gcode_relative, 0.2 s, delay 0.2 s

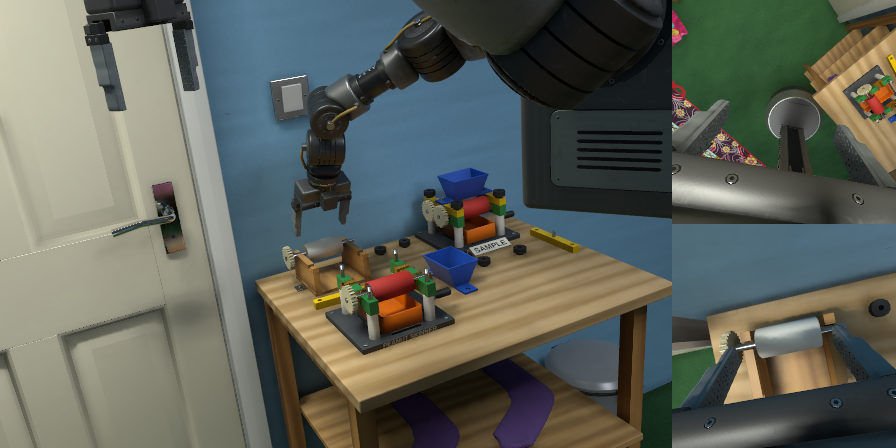R 735 -324 124, 35 -24 -91, -56 -83 0, 98. L 556 225 518, 0 0 -100, 0 -100 0, 110. Base. Camera -55 778 611, 53 -78 -34, -84 -52 -12

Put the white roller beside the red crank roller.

T1 G91 G1 X-0.4 Y-0.5 Z-0.5 A-0.2 B-0.2 C0.1 S97.5
